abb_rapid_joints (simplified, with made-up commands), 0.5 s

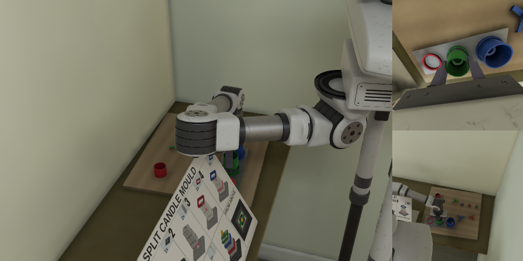R joints -33 100 105 136 93 72 81, 518 -178 66, 0 0 -100, -6 -100 0, 47. Torso joints 684. Base. Camera 392 994 988, 16 -81 -57, -98 -17 -4
MoveAbsJ [-32.9,100.2,104.8,136.1,93.5,72.4,81.3], v10, fine, tool0;
g_MoveTo 46.8;
Set_torso [684.3];
Set_base [0.0,0.0,0.0];

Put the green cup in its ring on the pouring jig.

MoveAbsJ [-31.9,99.0,107.4,135.4,96.1,71.6,80.9], v40, fine, tool0;
g_MoveTo 42.5;
Set_base [-0.2,0.1,0.0];
